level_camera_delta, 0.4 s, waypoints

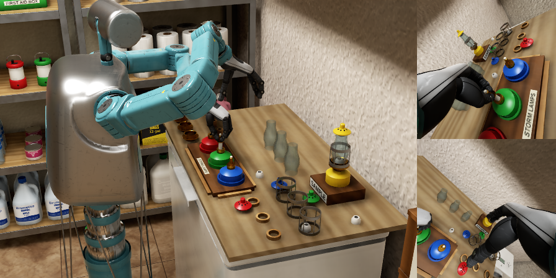R 81 610 1557, 0 100 0, 97 0 26, 96, tips 15 -12 123, 21 106 124, 4 106 125. L 19 819 1701, 5 100 -1, -92 5 38, 2, tips 16 -39 124, 21 -58 125, 4 -53 125. Base. Camera 957, -1 44 90, 100 2 0

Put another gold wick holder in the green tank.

R500500500t500500500i500500500m500500500 L500523500500500500498t500493498i500505498m500503499 B500500500
